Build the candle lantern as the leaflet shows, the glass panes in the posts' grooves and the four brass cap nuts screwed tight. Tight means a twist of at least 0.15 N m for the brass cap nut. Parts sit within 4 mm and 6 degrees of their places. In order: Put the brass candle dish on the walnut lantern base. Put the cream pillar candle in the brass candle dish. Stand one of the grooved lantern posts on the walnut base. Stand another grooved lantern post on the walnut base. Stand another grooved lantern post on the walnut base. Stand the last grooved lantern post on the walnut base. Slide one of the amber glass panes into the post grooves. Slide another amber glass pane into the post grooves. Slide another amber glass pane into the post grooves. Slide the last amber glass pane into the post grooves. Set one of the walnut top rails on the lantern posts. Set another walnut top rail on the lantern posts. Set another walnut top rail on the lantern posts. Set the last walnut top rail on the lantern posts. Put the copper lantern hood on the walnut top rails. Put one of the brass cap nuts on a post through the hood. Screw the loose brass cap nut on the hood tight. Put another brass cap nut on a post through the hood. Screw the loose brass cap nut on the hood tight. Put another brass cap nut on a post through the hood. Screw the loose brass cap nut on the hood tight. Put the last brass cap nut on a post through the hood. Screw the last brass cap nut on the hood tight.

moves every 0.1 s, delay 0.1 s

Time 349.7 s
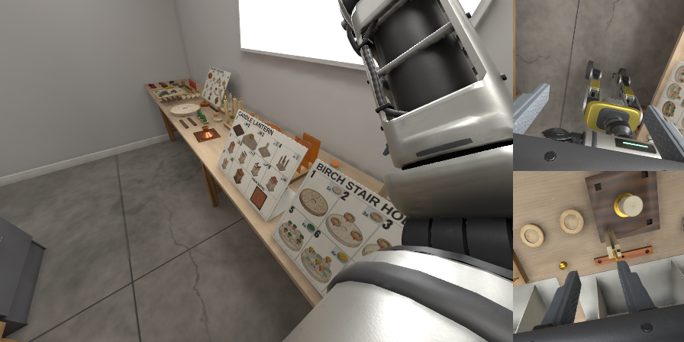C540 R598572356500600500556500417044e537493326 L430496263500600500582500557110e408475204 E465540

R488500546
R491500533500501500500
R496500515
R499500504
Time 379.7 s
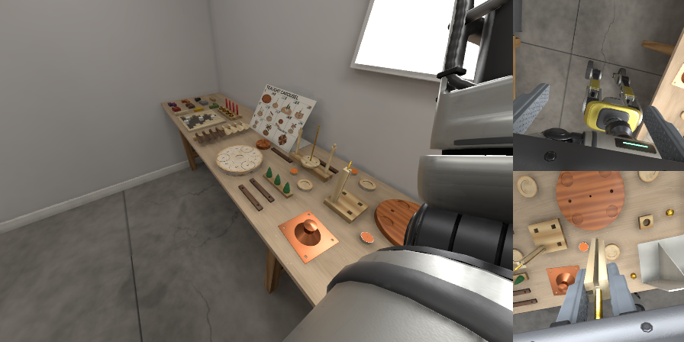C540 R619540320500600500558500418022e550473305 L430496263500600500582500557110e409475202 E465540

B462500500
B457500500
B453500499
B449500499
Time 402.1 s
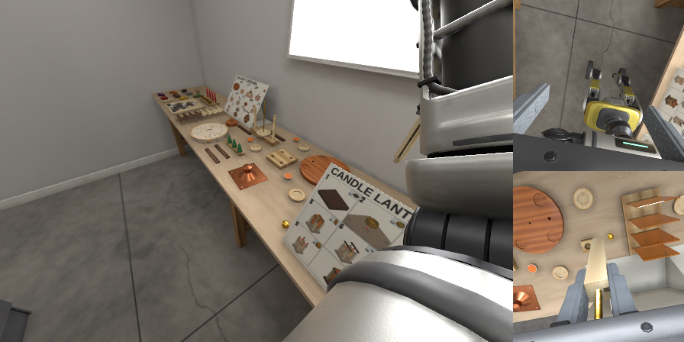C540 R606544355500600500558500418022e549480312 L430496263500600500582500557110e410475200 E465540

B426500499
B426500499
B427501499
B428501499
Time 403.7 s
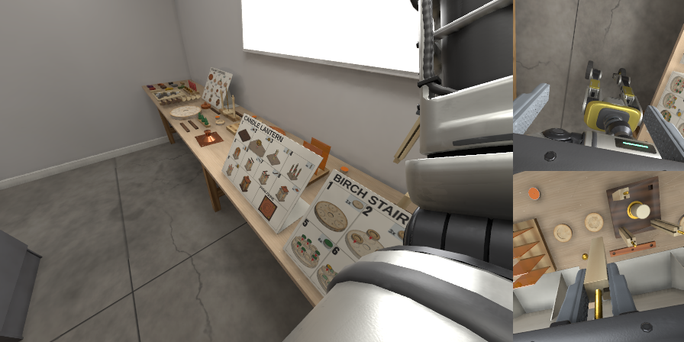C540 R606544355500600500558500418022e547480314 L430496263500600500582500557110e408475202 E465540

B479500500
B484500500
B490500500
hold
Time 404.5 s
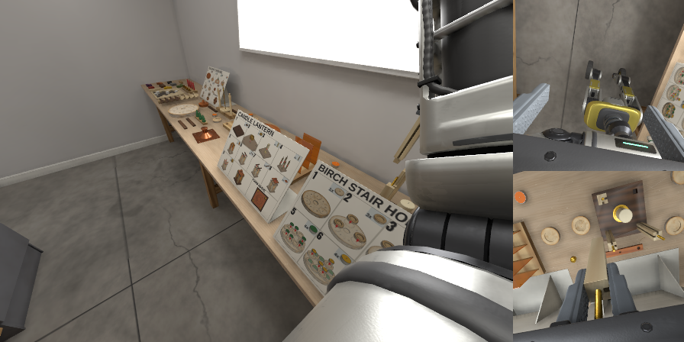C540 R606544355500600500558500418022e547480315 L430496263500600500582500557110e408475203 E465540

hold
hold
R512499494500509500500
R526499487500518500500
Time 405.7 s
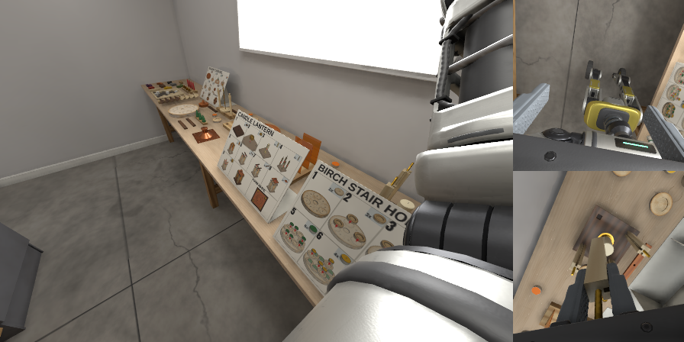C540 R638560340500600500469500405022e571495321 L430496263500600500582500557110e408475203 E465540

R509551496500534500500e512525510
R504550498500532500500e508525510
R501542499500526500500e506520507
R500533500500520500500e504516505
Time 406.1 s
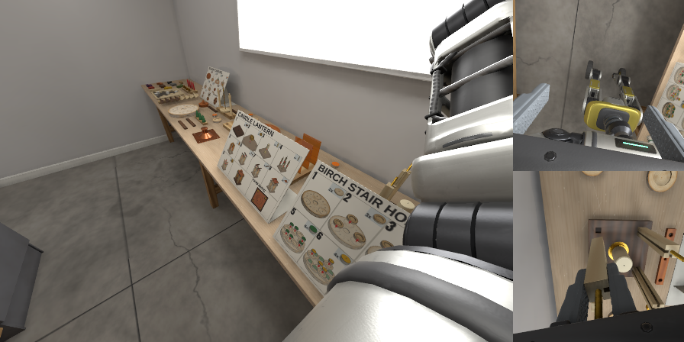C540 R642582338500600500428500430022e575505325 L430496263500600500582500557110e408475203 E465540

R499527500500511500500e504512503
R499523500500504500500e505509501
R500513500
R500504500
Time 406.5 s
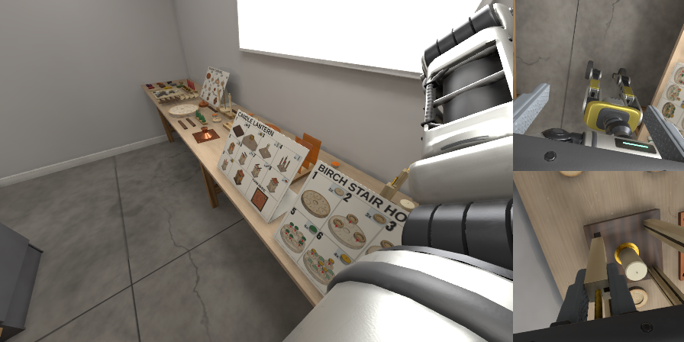C540 R642593338500600500419500442022e577509326 L430496263500600500582500557110e408475203 E465540

hold
hold
hold
R501501499
R501502498
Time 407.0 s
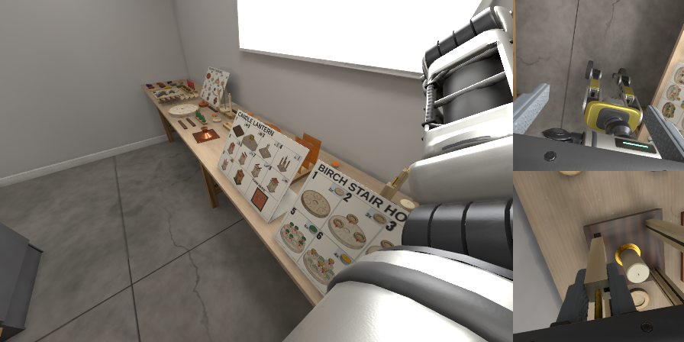C540 R642594338500600500419500441022e577510326 L430496263500600500582500557110e408475203 E465540

R502503498
R502503498
R501504499
R500505500
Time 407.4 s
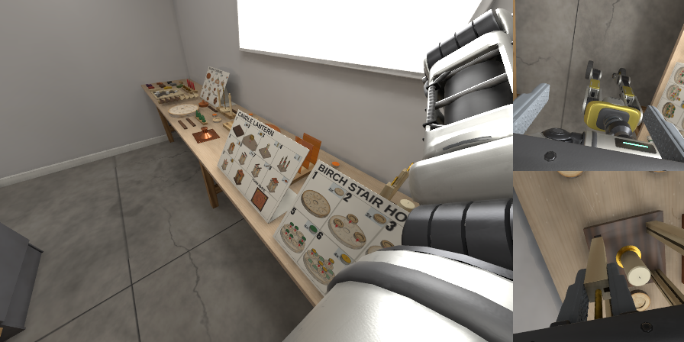C540 R642595337500600500419500441022e578510326 L430496263500600500582500557110e408475203 E465540

R500505500
R500505500
R500505500
R500505500
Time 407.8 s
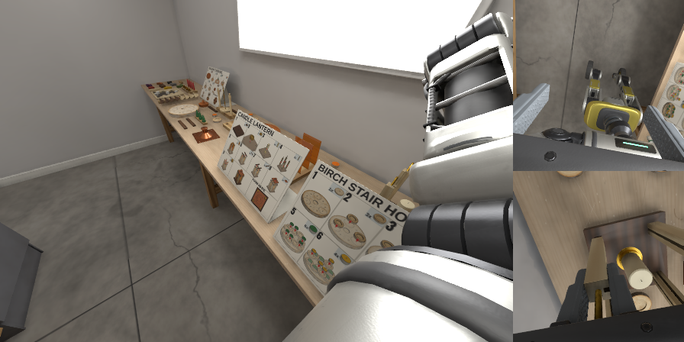C540 R642597337500600500419500441022e579511326 L430496263500600500582500557110e408475203 E465540

R500505500
R500505500
R500504500
R500504500
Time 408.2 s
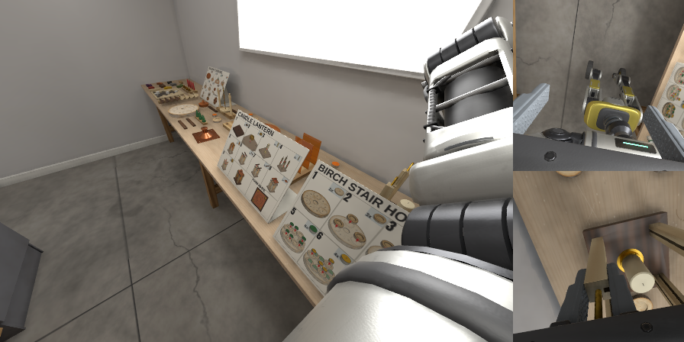C540 R643600337500600500419500441022e579512326 L430496263500600500582500557110e408475203 E465540

R500505501
R500505500
hold
hold
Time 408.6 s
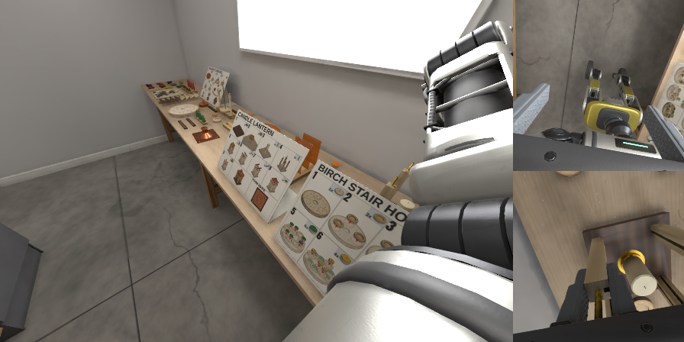C540 R643601337500600500419500441022e580513326 L430496263500600500582500557110e408475203 E465540

R500501500500500500522
hold
hold
R500500500
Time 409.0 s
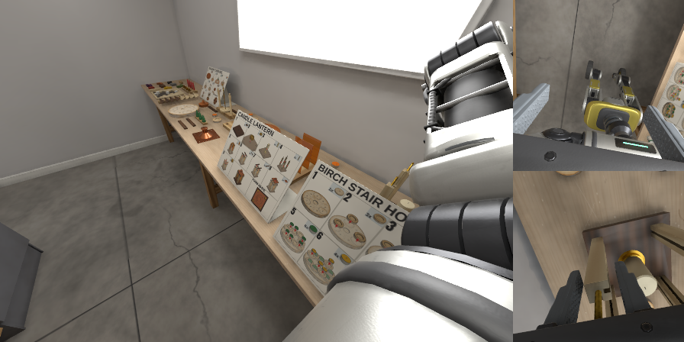C540 R643602337500600500419500441044e580513326 L430496263500600500582500557110e408475203 E465540

R500498500
R500487500
R500473500
R499460500
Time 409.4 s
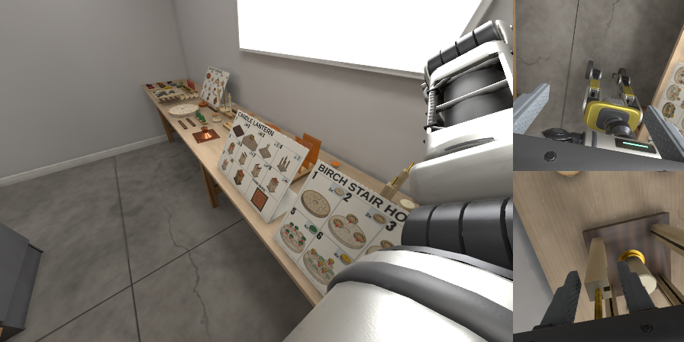C540 R643598337500600500419500441044e578511326 L430496263500600500582500557110e408475203 E465540

R498453501
R495452505
R489456511
R478469522499501500500
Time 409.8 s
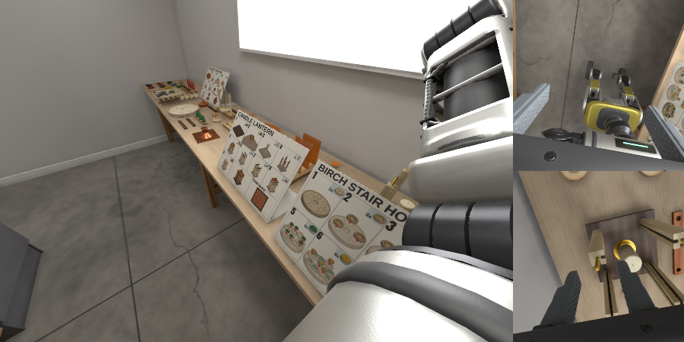C540 R641578339500600500419500441044e572503326 L430496263500600500582500557110e408475203 E465540

R469484530
R467495531
R472499527e479498505
R484500516
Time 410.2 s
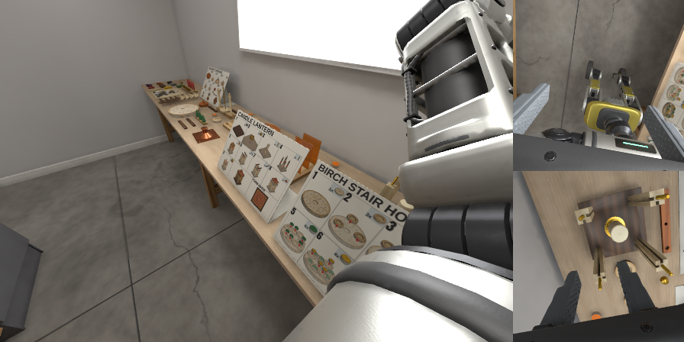C540 R628572351500600499419500442044e561501329 L430496263500600500582500557110e408475203 E465540

R495500506
hold
hold
B501500500
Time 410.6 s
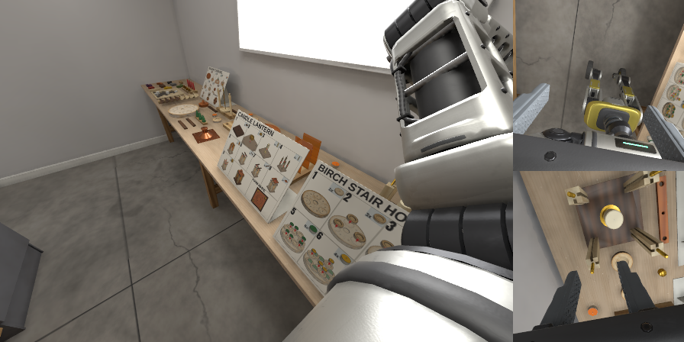C540 R626572354500600500419500442044e560501329 L430496263500600500582500557110e408475203 E465540

B507500500
B517500501
R499500501 B529500501
B541500501
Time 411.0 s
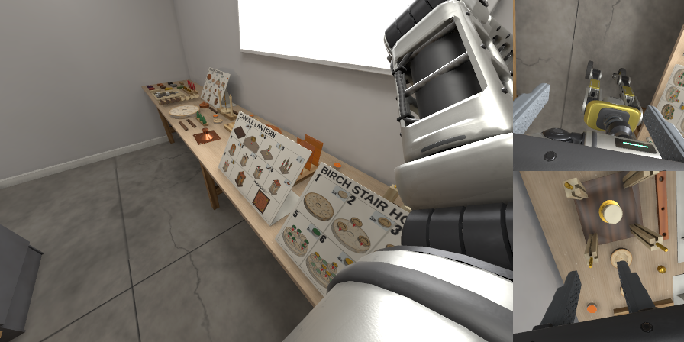C539 R626572354500600500419500442044e560501329 L430496263500600500582500557110e407475204 E465540

B551500502
B558500502
B562500502
B564500502
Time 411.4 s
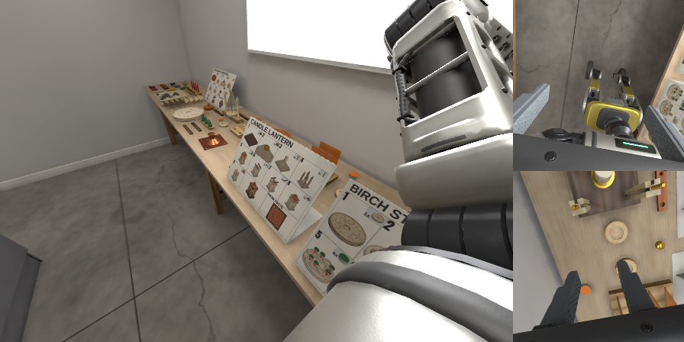C540 R626572353500600500419500442044e560501329 L430496263500600500582500557110e408475203 E465540

B564500503
B562500503
B557501502
B549501502
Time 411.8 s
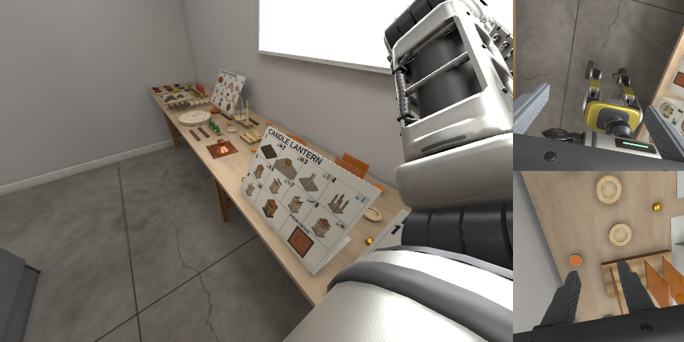C540 R626572353500600499419500442044e560501329 L430496263500600500582500557110e408475203 E465540

B540500501
B529499501
B517500501
hold
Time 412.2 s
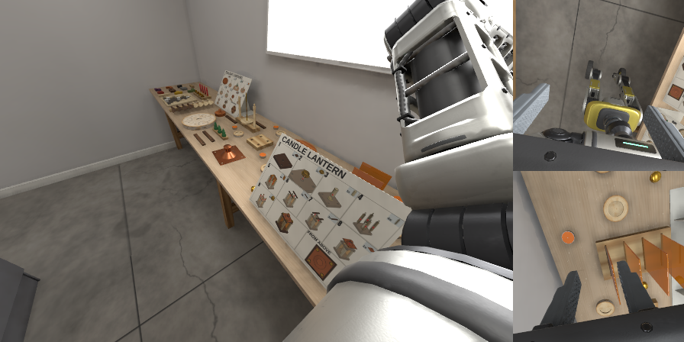C540 R626572353500600499419500442044e560501328 L430496263500600499582500557110e408475203 E465540

hold
hold
hold
hold
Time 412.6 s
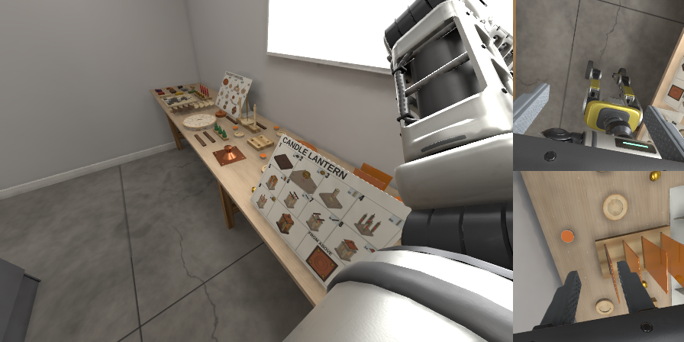C540 R626572353500600500419500442044e560501329 L430496263500600500582500557110e408475203 E465540

hold
hold
hold
hold
R490499510500500500488
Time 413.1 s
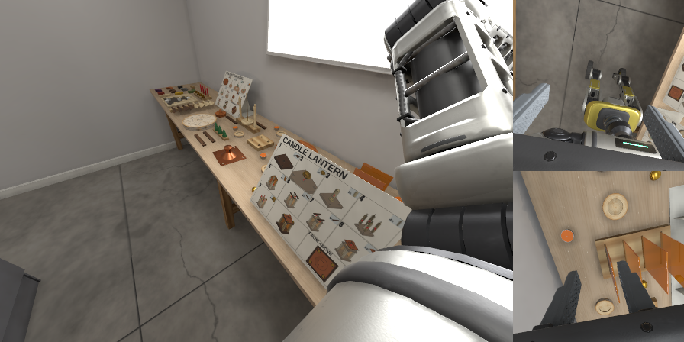C540 R626572353500600500419500442044e560501329 L430496263500600500582500557110e408475203 E465540

R479499520
R470504529
R467511533500501500500
R472524529
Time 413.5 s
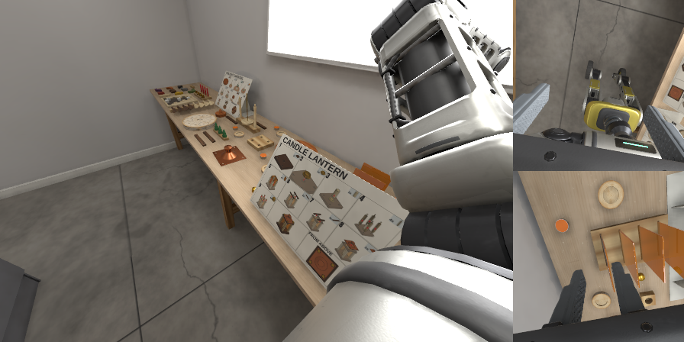C540 R616573363500600499418500442032e552504332 L430496263500600500582500557110e408475203 E465540

R480536520
R490536510
R497528503
R500515500
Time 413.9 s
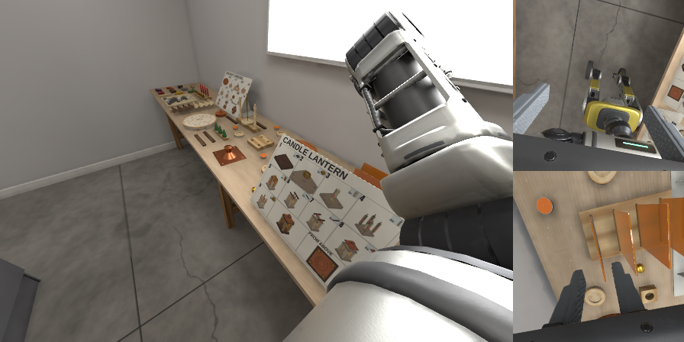C540 R609586370500600499418500443032e550511335 L430496263500600500582500557110e408475203 E465540

R500505500
hold
hold
R501513501
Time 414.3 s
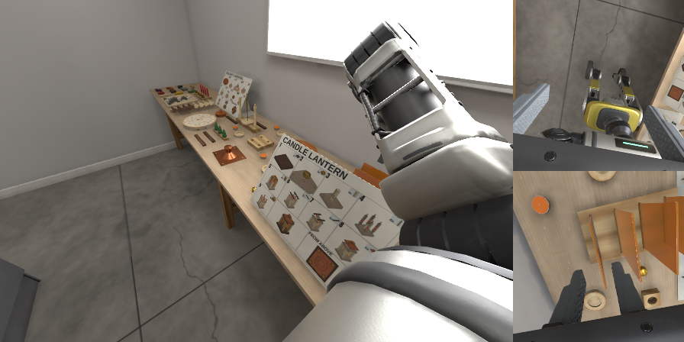C540 R609589370500600500418500443032e550512335 L430496263500600500582500557110e408475203 E465540

R502527501
R502535501501501500500
R502535501
R502526501e507511501
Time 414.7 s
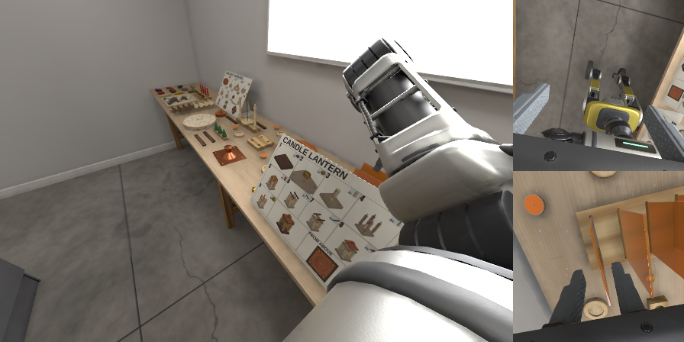C540 R610602371500600500418500443032e553519336 L430496263500600500582500557110e408475203 E465540

R502515501
R500507501
hold
hold
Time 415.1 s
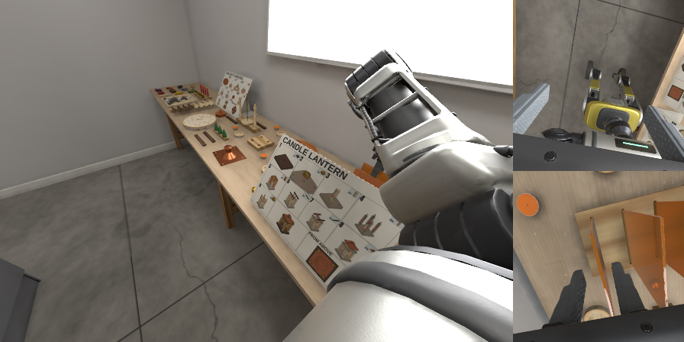C540 R610607371500600500418500443032e554521337 L430496263500600500582500557110e408475203 E465540

hold
R500499500500500500468
hold
R500500500
hold
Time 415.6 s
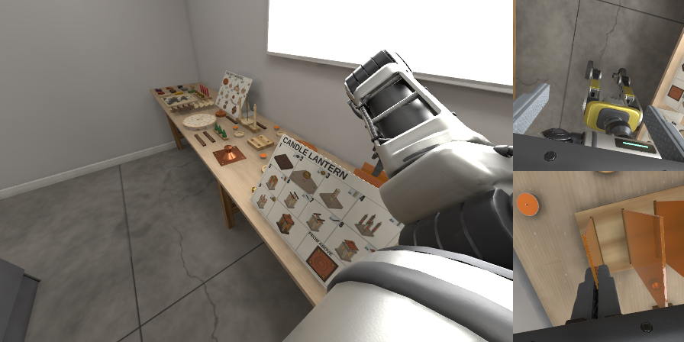C540 R610606371500600501418500443003e554521337 L430496263500600500582500557110e408475203 E465540

R500497500
R500492500
R500483500
R500474500
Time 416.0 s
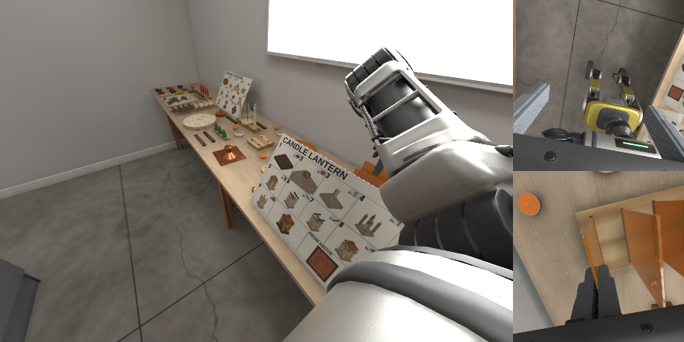C540 R610603371500600501418500443003e554519336 L430496263500600500582500557110e408475203 E465540

R499463500
R500454500
R500448500
R500447499
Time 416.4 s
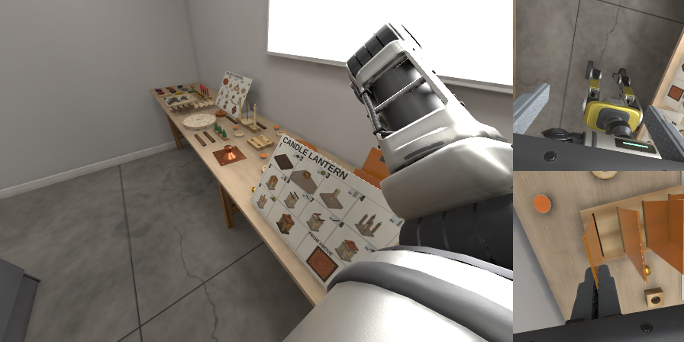C540 R610584371500600501418500443003e551510334 L430496263500600500582500557110e408475203 E465540

R502447498
R506448495
R510450490
R515452485e511478487
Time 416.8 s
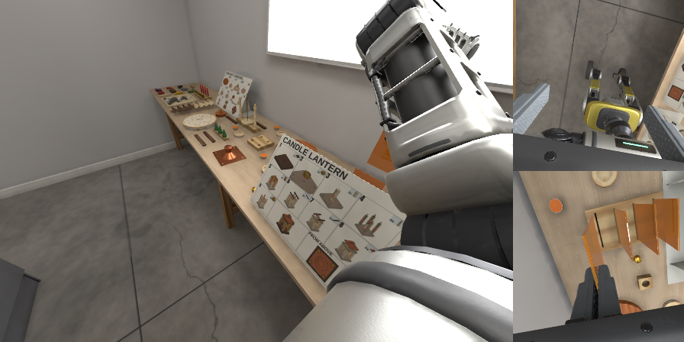C540 R612562368500600501418500443003e551501330 L430496263500600500582500557110e408475203 E465540

R521458479500499500500e516480486
R528466473e519484487
R533475468e522488488
R536483465e524491487
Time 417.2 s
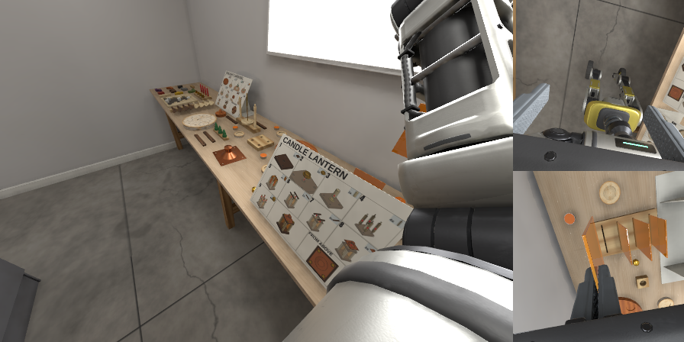C540 R624546357500600501418500443003e560493324 L430496263500600500582500557110e408475203 E465540

R535490466499500499500e524494488
R532495468
R523499477
R511500489500500500500
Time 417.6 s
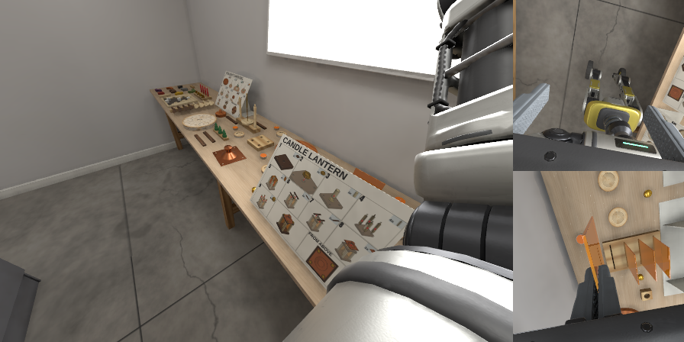C540 R637544344500600500418500443003e569492320 L430496263500600500582500557110e407475203 E465540

hold
hold
hold
B497500500
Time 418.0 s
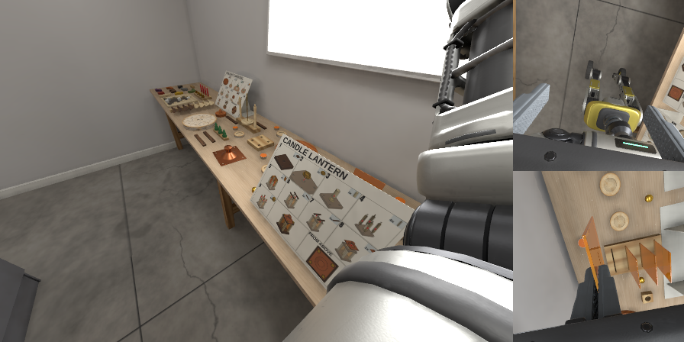C540 R638544344500600500418500443003e570492320 L430496263500600500582500557110e408475203 E465540

B489500500
B477500500
B465500500
B454500500
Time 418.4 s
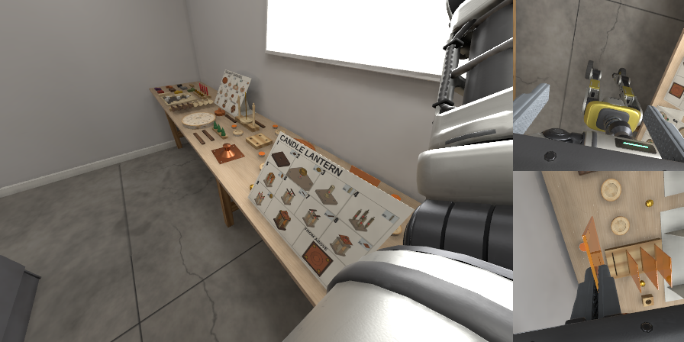C540 R638544344501600500418500443003e570492319 L430496263500600499582500557110e408475203 E465540

B446500500
B440500500
B437500500
B435500500
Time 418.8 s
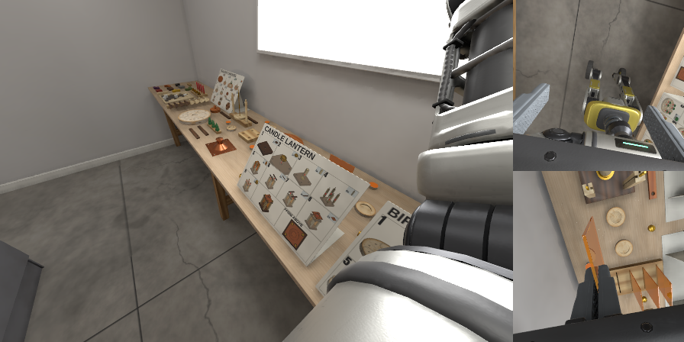C540 R638544344500600500418500443003e569492320 L430496263500600500582500557110e408475203 E465540

R500500500 B436500500
B440500500
B446500500
B454500500
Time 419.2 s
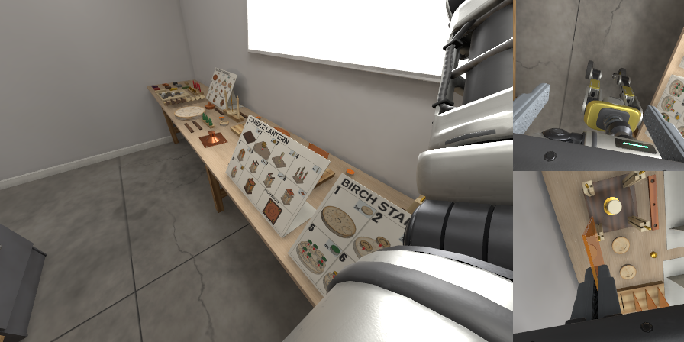C539 R638544344500600500418500443003e569492320 L430496263500600500582500557110e407475204 E465540

B463500500
B475500500
B487500500
hold
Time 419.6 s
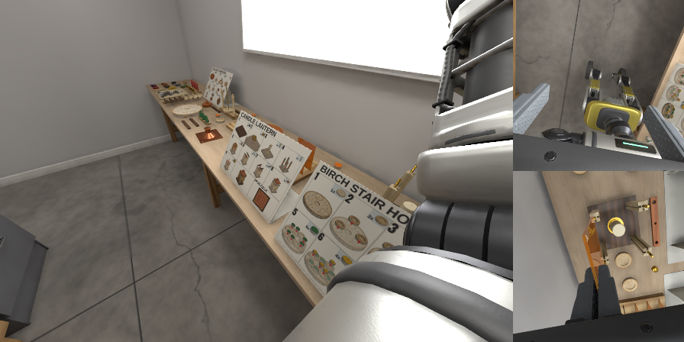C539 R638544344500600500418500443003e569492320 L430496263500600500582500557110e407475204 E465540

hold
hold
hold
hold
